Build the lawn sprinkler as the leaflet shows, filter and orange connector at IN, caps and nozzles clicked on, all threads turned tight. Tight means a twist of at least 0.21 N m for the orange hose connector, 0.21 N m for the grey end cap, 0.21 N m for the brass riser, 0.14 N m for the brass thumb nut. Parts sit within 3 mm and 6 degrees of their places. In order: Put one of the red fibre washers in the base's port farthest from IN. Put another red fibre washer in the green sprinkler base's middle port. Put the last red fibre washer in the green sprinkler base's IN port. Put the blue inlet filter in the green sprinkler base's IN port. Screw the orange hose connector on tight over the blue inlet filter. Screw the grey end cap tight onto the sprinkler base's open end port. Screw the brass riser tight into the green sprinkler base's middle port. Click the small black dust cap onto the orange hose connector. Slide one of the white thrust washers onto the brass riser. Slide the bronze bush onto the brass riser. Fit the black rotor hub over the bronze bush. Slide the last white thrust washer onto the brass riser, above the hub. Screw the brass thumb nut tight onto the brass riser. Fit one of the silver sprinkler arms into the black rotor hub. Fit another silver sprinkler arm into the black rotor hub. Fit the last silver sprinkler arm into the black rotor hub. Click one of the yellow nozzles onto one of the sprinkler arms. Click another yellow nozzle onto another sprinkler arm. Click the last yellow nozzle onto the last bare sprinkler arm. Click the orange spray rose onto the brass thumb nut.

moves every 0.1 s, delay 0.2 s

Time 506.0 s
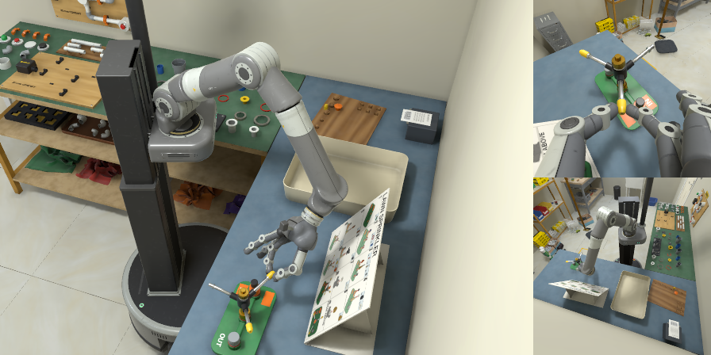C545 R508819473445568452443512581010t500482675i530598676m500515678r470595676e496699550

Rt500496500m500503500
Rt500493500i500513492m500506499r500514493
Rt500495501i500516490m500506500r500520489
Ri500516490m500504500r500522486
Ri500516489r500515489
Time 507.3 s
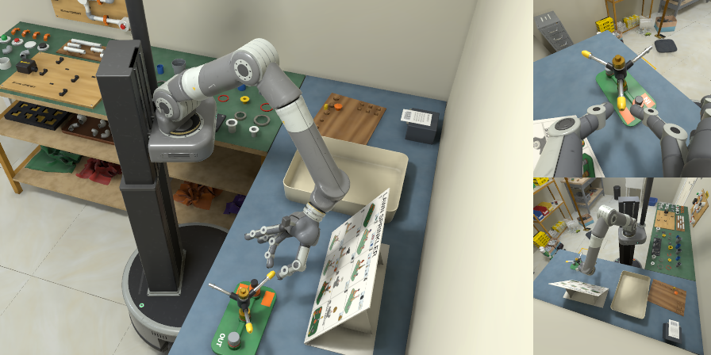C545 R510815476445569453443511581027t500473676i530624657m500524678r470625657e495697551

R518485554513497495500t500501500i500501500m500499500r500499500e481478511
R517491556513497495500t500501500r500500499
R515493557513497495500r500501499
R515494559513496494500
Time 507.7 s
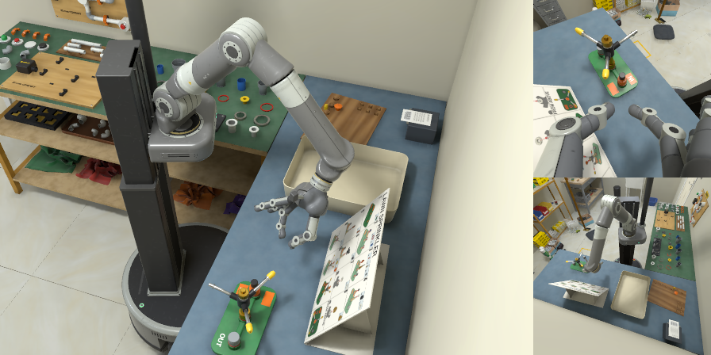C545 R519807497454580463439502579023t500475676i530625657m500521677r470623658e488687558

R514496559513496494500
R513498558513496494500
R514499558513496494500
R514499559512496493500
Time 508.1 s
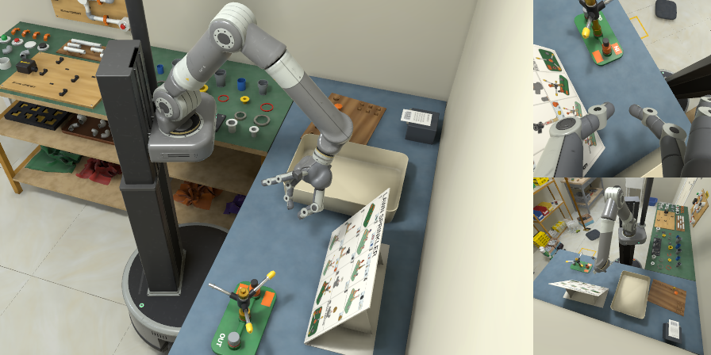C545 R526805523463590475434493575024t500475676i530623658m500522678r470625657e481679564

R513500559512496493500
R512501559513496493500
R513502559513495493500
R512503559512495492500
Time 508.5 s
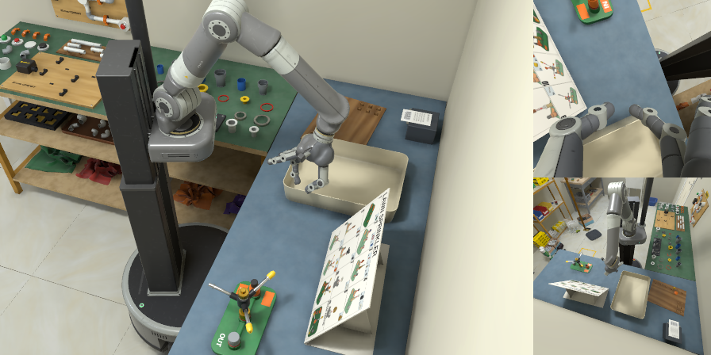C545 R533805549474596489428488568024t500475676i530623658m500522678r470625657e477675568

R513503559512495492500
R512504559512496492500
R512505558512496492500
R512505558512495491500
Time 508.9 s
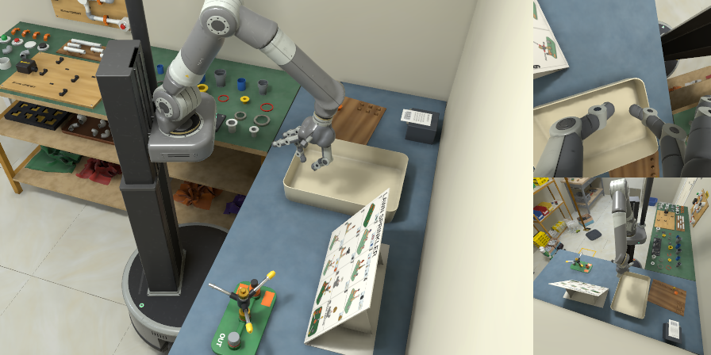C545 R539806576485599504421486560024t500475676i530623658m500522678r470625657e474673572

R512506559511495491500
R512507559511495491500
R512507559511495491500
R511507559511496491500
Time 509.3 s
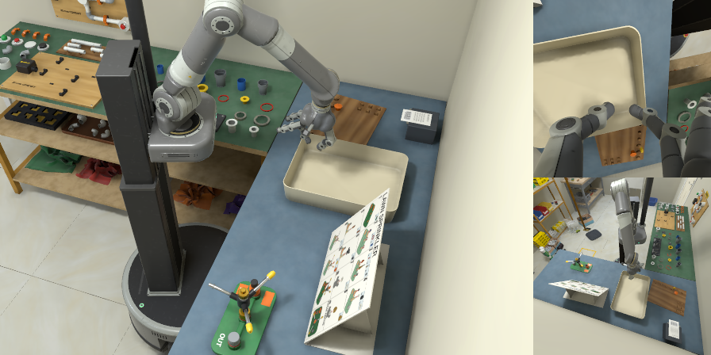C545 R544808602497598518415488552024t500475676i530623658m500522678r470625657e475673573

R511508559510497492500
R512509559506498495500
R513510560
R513510561
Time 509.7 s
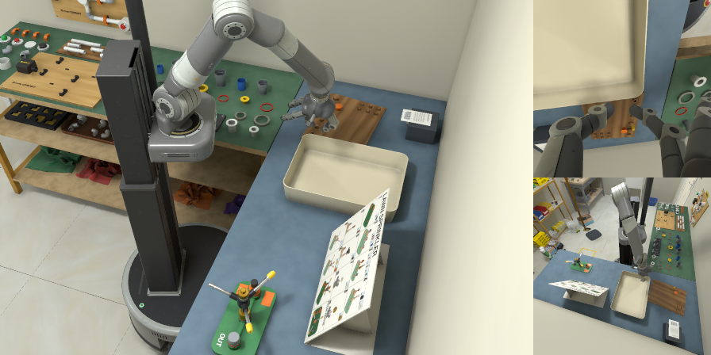C545 R550812627506595531411491545024t500475676i530623658m500522678r470625657e481676573

R512511560
R511512559
R511513558
R512514558
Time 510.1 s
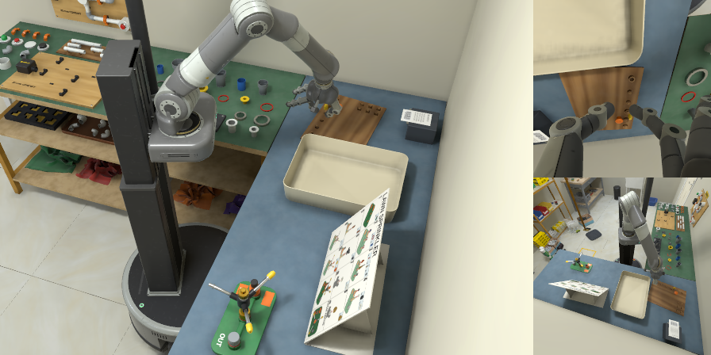C545 R556816654507594532411491545024t500475676i530623658m500522678r470625657e493682585

R512516558e517520543
R511519557
R510521556
R510526551
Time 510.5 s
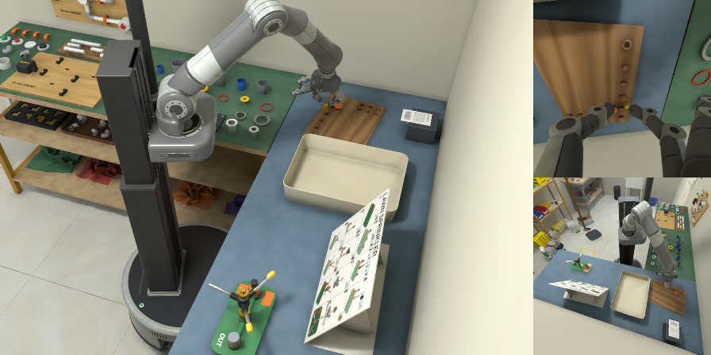C545 R561823680506594532411491545024t500475676i530623658m500522678r470625657e503691603

R509530544
R506527528
R503519512
R501509502
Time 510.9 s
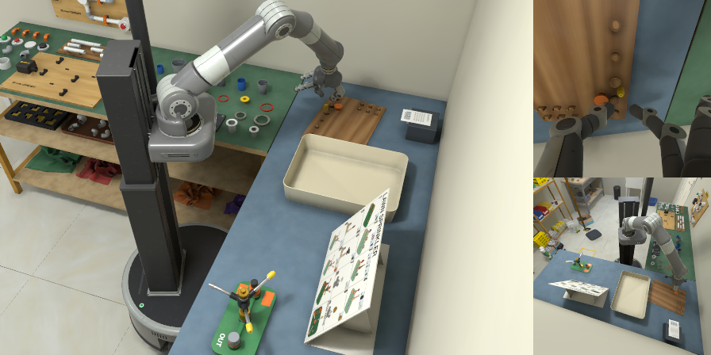C545 R565834701506594532411491545024t500475676i530623658m500522678r470625657e510704620

hold
R500500499500500499500
R500500499
hold
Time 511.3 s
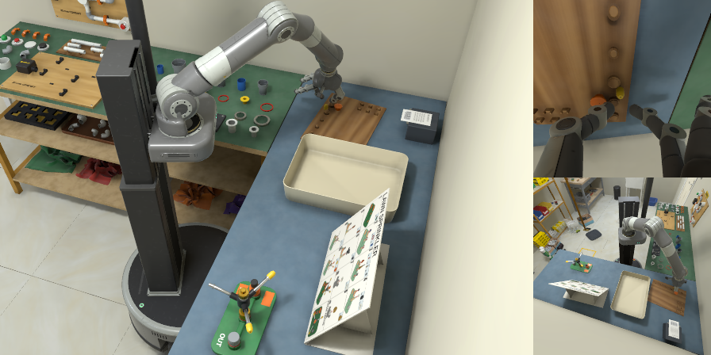C545 R566838703507594532411491545024t500475676i530623658m500522678r470625657e511709623

R500502500
R500511499500499500500
R500520499500498500500
R501522499
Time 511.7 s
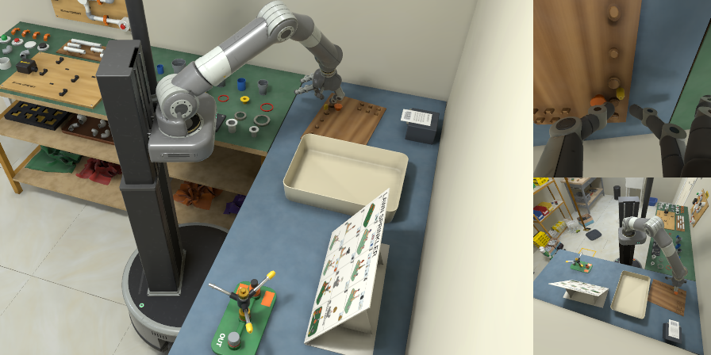C545 R565839702508594532411492545024t500475676i530623658m500522678r470625657e511709623

R500517500
R499510500
hold
hold
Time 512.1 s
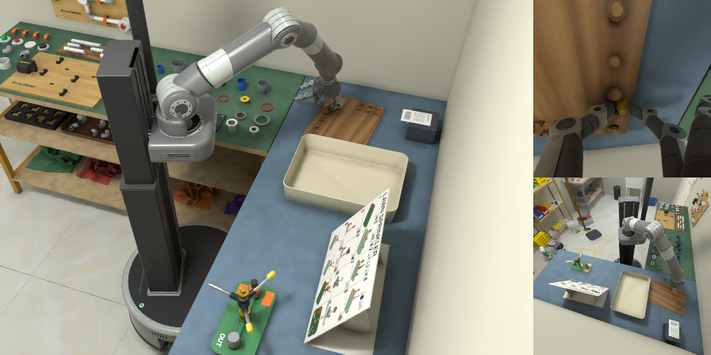C545 R565847702507594532410492543024t500475676i530623658m500522678r470625657e514714624

Rt500504500m500497500
Rt500505500m500496500
Rm500496500
Rt500505500m500496500
Rt500505500m500496500
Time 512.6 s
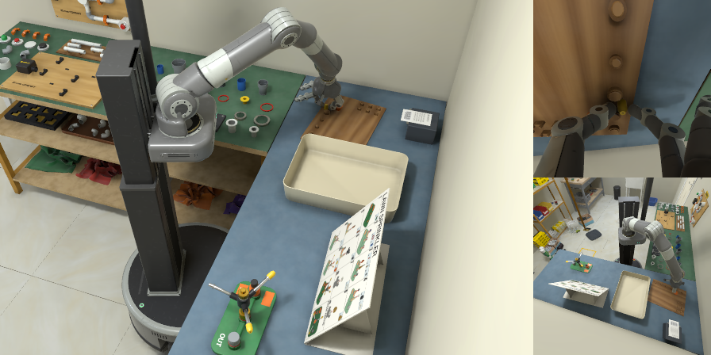C545 R566847702507594532410492543018t500478676i530623658m500520678r470625657e514715625

Rt500501500m500499500
Rt500507497i500499500m500488495r500497503
Rt500515493i500496503m500475488r500493506
R500500500t500522490i500493506m500467483
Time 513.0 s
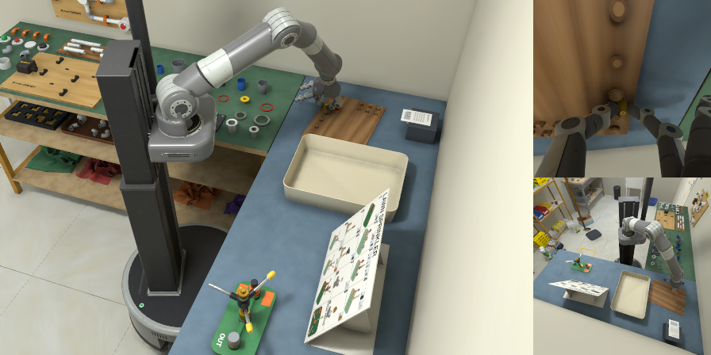C545 R566847702507594532410492543014t500481676i530623659m500518678r470625657e514715625

R500496500t500516493i500493506m500475489r500492506
R500491500t500510496i500493505m500484494r500492506
R500484499t500508497i500494504m500487495r500492506
R500481499i500496503r500492505
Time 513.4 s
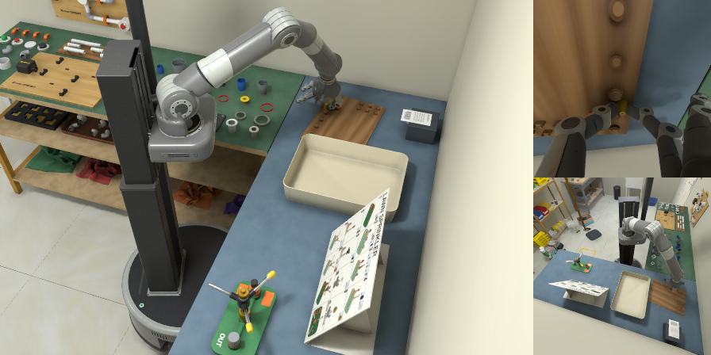C545 R566846702507594532410492543010t500482675i530613666m500516677r470617664e514714624

R500487500i500495503r500492505
Rr500492505
Ri500498501r500492505
Ri500498501r500492504
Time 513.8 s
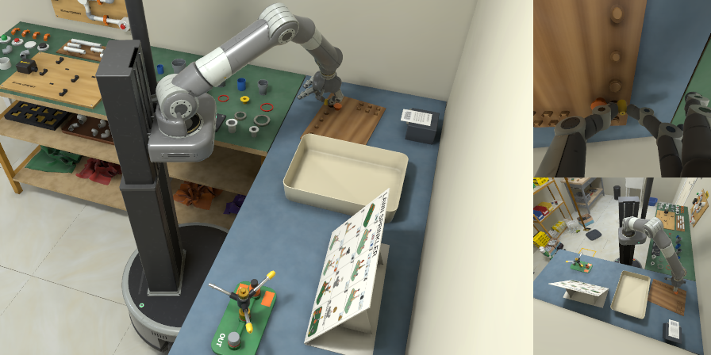C545 R565841702507594532410492543011t500482675i530607671m500517677r470607670e512710623

R500498499i500497502
R501492497
R503484491r500496502
R505474475
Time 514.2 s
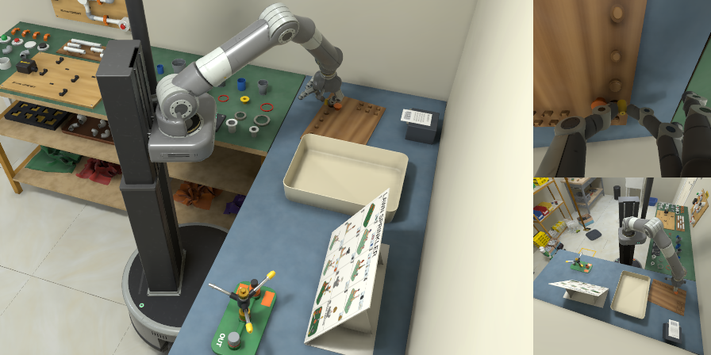C545 R566840702507594532410492543011t500482675i530604673m500517677r470598675e512710623

R507469458i500501499
R507470447t500509496m500484493e491473461
R505475442t500512495i500501499m500481492e489476459
R502479441t500514494i500498501m500478490e488479457
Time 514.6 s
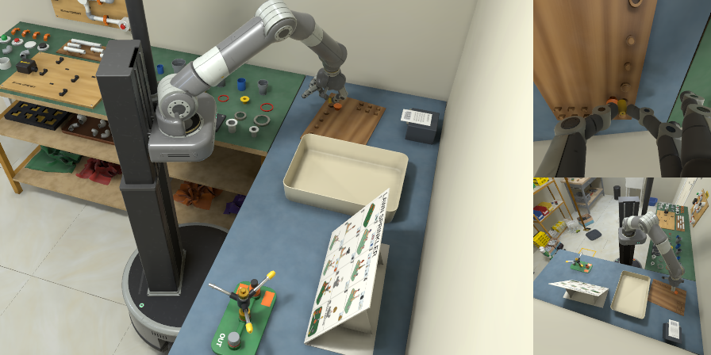C545 R568829688508594533410492543011t500482675i530603673m500517677r470595676e510702614

R500482439t500516493i500497501m500475488e487481457
R497484438t500518492m500472486e484482459
R494486438t500520491i500497501m500469484e482483461
R491487439i500496502e480484462
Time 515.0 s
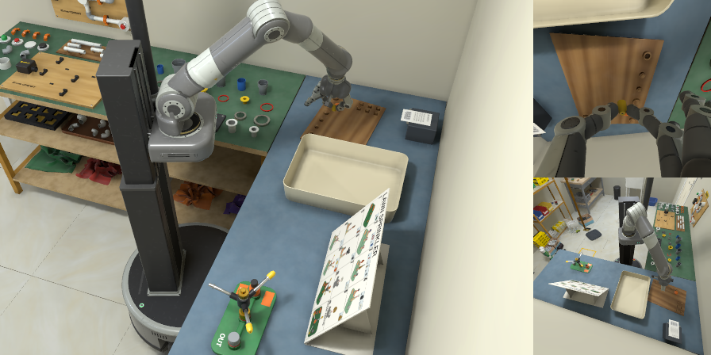C545 R568819662508594533410493543011t500482675i530601674m500516677r470595677e504692595

R490488439t500521491i500495502m500469484e478486464
R488489439m500469484e476487466
R485490439500501501500e473487469
R483491440500507502500
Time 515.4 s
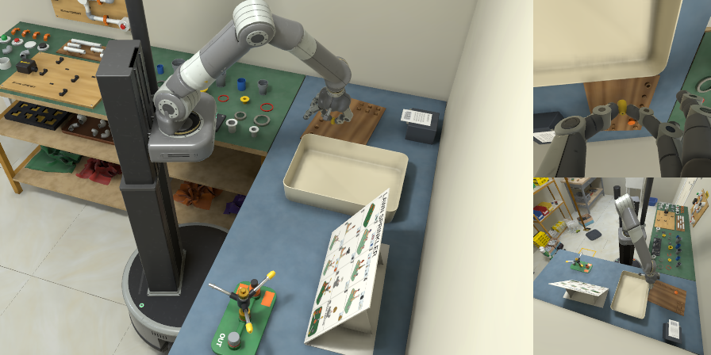C545 R564814635508594533410493543010t500483675i530596676m500516677r470595677e494685578

R481491441499515503500
R480492441499525504500
R478493443499534505500
R477494445500539505500
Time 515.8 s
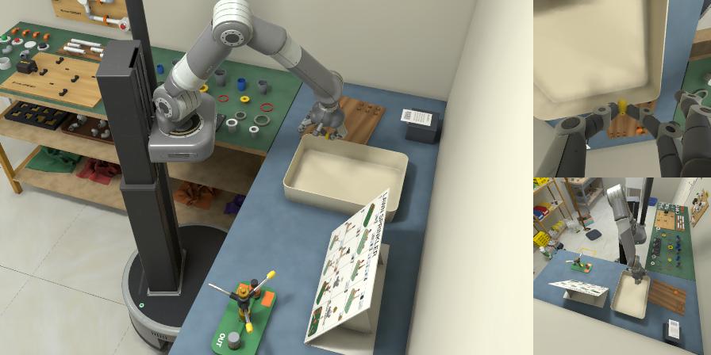C545 R556810608511595531419490558010t500483675i530595676m500516677r470595677e481678568

R476494448501542504500
R475495449503542504500
R474495450504542503500
R473496450505542502500
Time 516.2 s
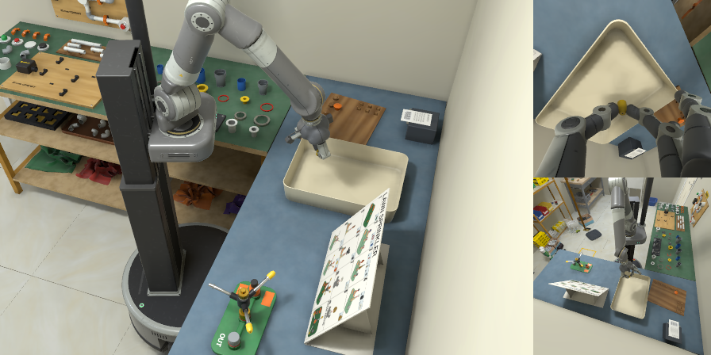C545 R545807584521595523467485593010t500483675i530595676m500516677r470595677e465670570

R472496451505542501500
R471497452507541499500
R469497452508541498500
R468498452509541498500
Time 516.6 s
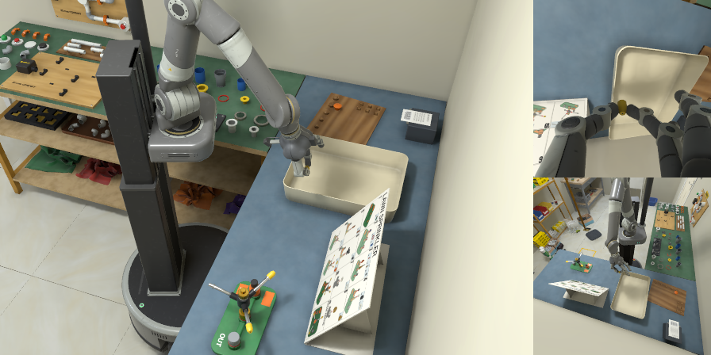C545 R533805562532594514531476592010t500483675i530595676m500516677r470595677e453665574

R468498453510541497500
R467499454512540496500
R466500455513539495500
R465500455514539494500
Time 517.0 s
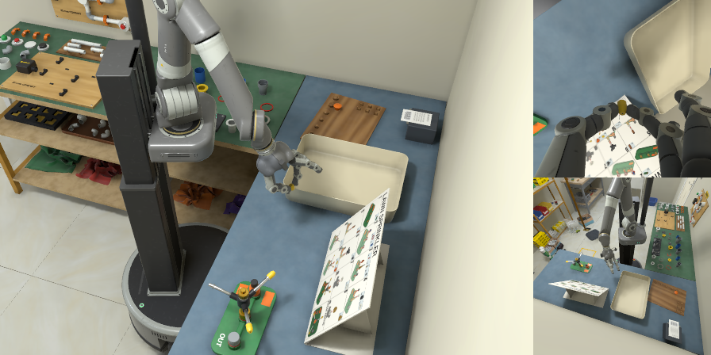C545 R519804541542590505577461551010t500483675i530595676m500516677r470595677e445663577

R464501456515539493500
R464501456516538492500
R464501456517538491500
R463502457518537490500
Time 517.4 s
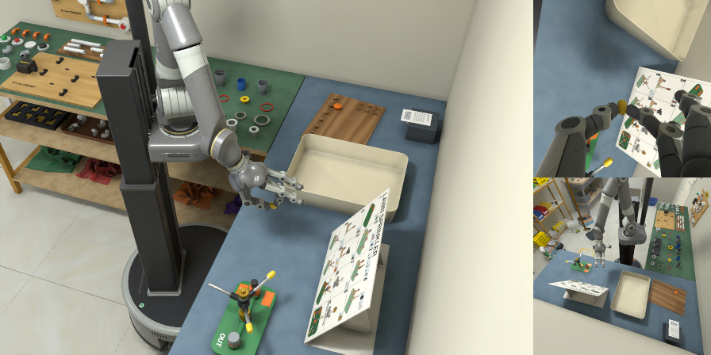C545 R503804521552585496585448490010t500483675i530595676m500516677r470595677e440663573

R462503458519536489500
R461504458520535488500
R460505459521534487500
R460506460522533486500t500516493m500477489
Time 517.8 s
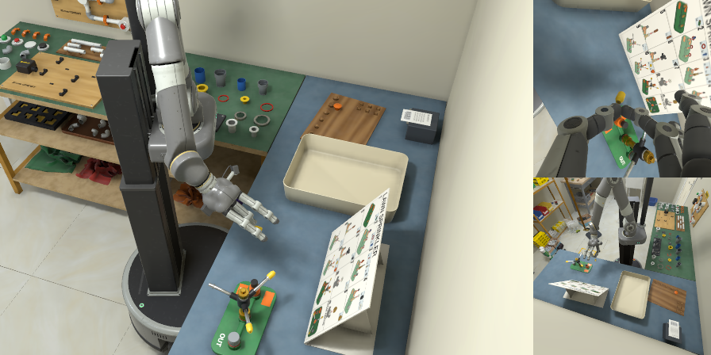C545 R487805502561578488553448433000t500489673i530595676m500506673r470595677e435666563

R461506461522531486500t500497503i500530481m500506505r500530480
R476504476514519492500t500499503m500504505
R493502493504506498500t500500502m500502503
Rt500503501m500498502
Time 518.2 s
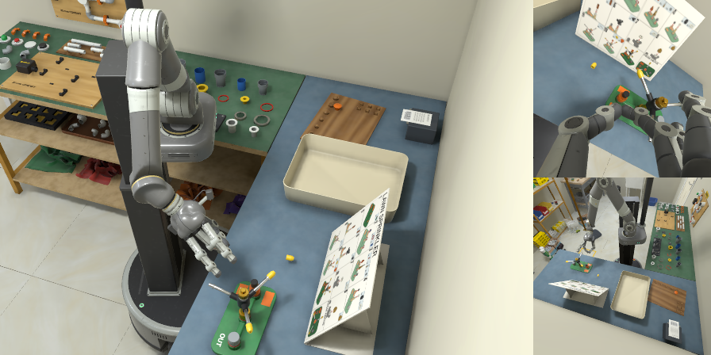C545 R469807485569570481504469405000t500488675i530609669m500508676r470608669e429672548

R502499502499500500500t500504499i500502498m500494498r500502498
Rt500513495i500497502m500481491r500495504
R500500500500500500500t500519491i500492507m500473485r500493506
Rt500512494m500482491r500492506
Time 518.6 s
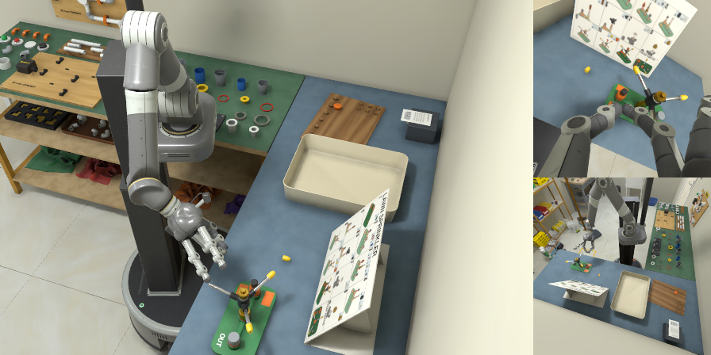C545 R469807485569569480502470404000t500489676i530624658m500508678r470624657e428673547

R500500500t500506497i500493506m500490496r500493505
Rt500498500i500497502m500497499r500496503
Rt500478507i500503498m500523507r500502499
Rt500449510i500506495m500558508r500507495
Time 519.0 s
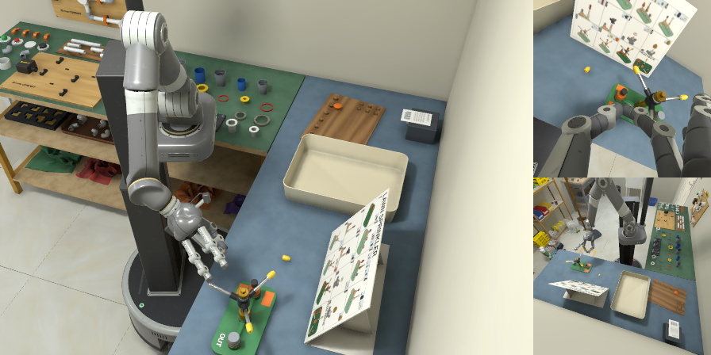C545 R469807485569569480502471404000t500490676i530616664m500508678r470615664e428673547

Rt500424501i500509493m500568504r500509493
Rt500442498m500564494r500507494
Rt500463493i500504496
Rt500478492r500502498
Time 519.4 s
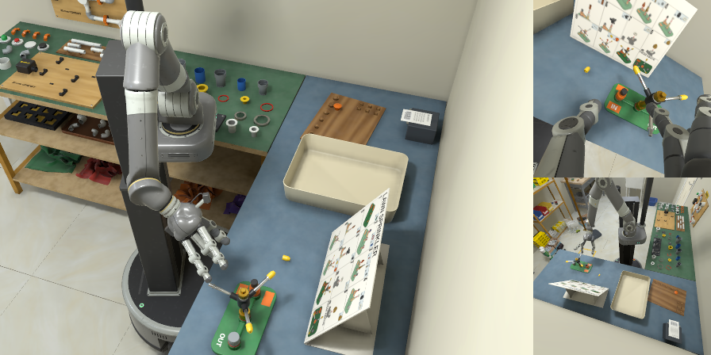C545 R469807485569569480502470404103t500437685i530622659m500564686r470622659e428673547

Rt500485494i500503497
Rt500492496i500503497m500500499
R500498501501500501500t500507498m500490499
R500496503501501503500t500512499m500488499
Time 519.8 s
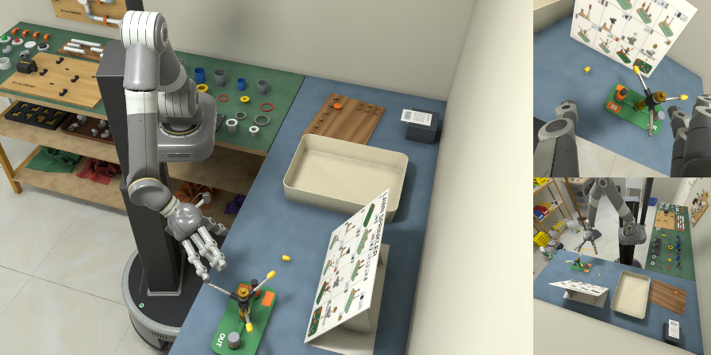C545 R469807485569569480502470404152t500408677i530621660m500591679r470624657e428673547

R502495508502502506500m500490499
R503495516505503510500t500509499m500490499
R506497522506504513500t500508500m500489500
R508500524506504515500t500507500m500488500
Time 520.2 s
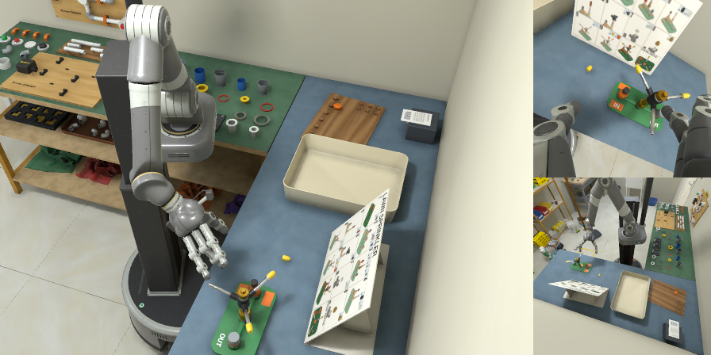C545 R470806487564574481502474404136t500419676i530621661m500578678r470624657e430671551

R509502525507505516500t500507500m500488500
R510503522506505516500t500507500m500488500
R512505519505504514500t500507500m500488500
R512507517505504513500t500508499m500488500
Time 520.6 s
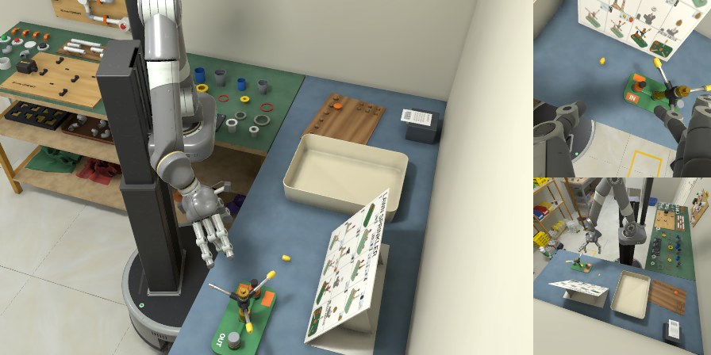C545 R473806498545588485499484401113t500427676i530621661m500564678r470624657e436665564

R512507516505505513500t500508500m500488500
R514508514504505513500t500509500m500488495
R515509512504505513500t500509500m500488490
R515510512504505513500t500510499m500487483
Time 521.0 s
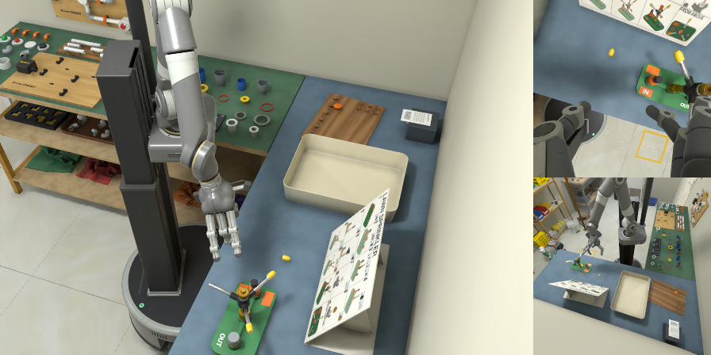C545 R478809505526596489495490401091t500436676i530621661m500550678r470624657e442664570

R517511511504505514500t500510499m500489486
R520514511503506516500t500510500m500490492e535511491
R523516510503507518500t500512493m500490498e540515487
R526519507504507520500t500512488m500494499e551523485
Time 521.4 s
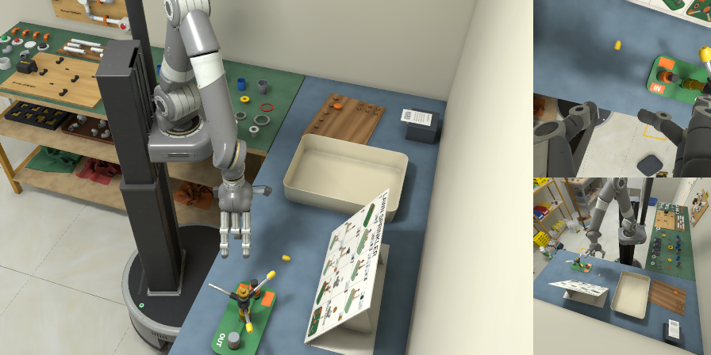C545 R485814510505600494489495401064t500446675i530621661m500533661r470624657e453666569

R531523506504508523500t500512485m500494500e560533482
R533525504502507521500t500512487e557538482
R533525501501505515500t500510492m500498500
R530525498500503507500t500507497
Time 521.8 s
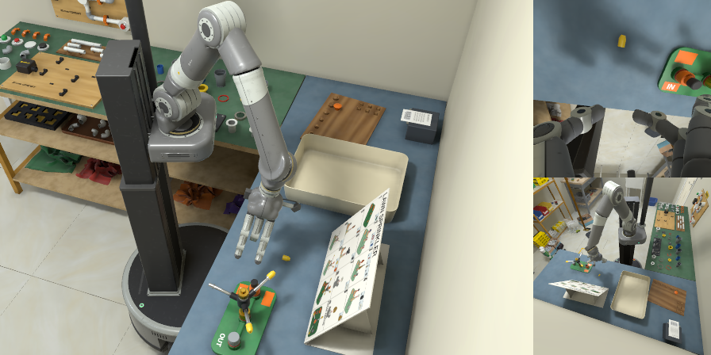C545 R496823514473596501479495402041t500461664i530621661m500525660r470624657e474676562

R529525495500501502500t500505500
R528525493t500505501
R528525492i500505496
R523523492t500503500
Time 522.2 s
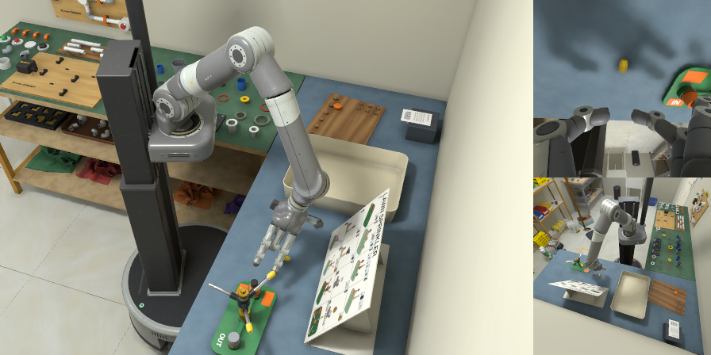C545 R510834512463593503476494403031t500470658i530621661m500524660r470624657e492691556

R517518494
R510513496
R504508497
R501504499
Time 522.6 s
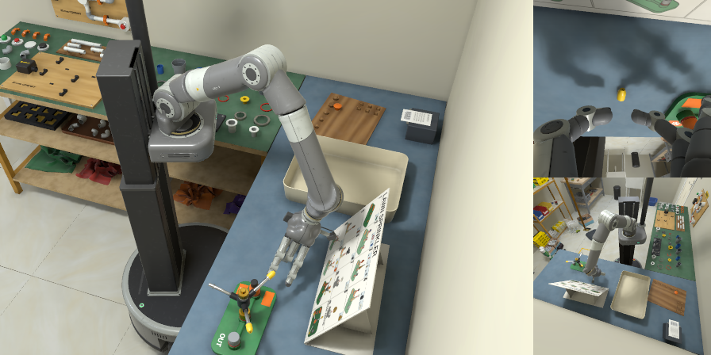C545 R519843509463593503476494403028t500473658i530625657m500524660r470624657e500702553

hold
hold
hold
R499506499500498500500
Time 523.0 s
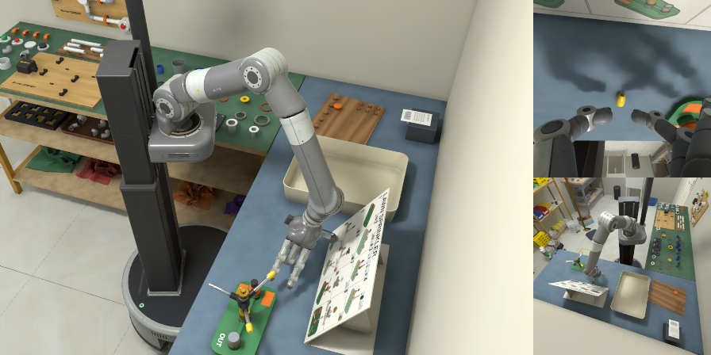C545 R519845508464593503476494403028t500473658i530625657m500524660r470624657e501704552

R498512499500496500500
R497518500
R496521501
R496517500
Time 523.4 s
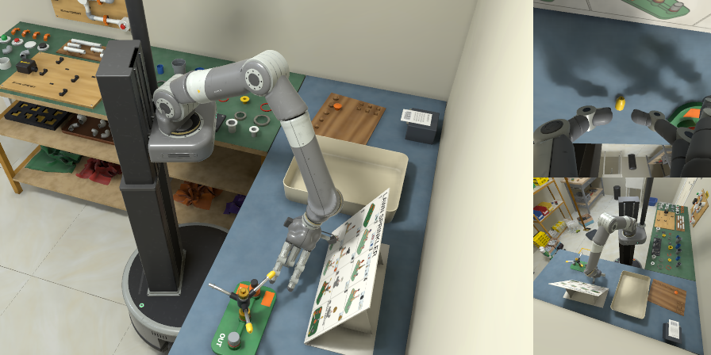C545 R519849508464593502479494402028t500473658i530625657m500524660r470624657e502706551

R498510500
R499504500
hold
hold
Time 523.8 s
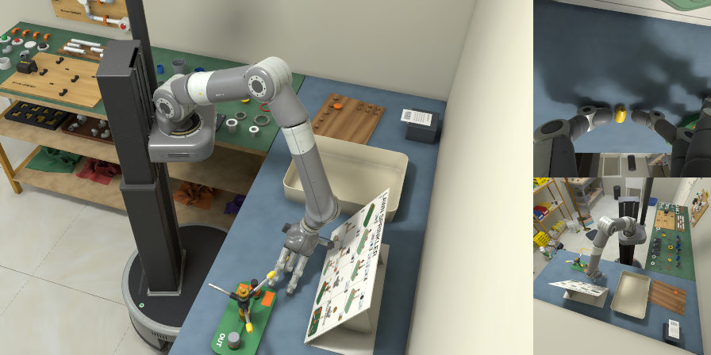C545 R518854508464593502479494402027t500474657i530625657m500524660r470624657e504710550

Rt500502501m500496500
Rt500503501m500495500
Rm500495500
Rt500504501m500495500
Rm500495500
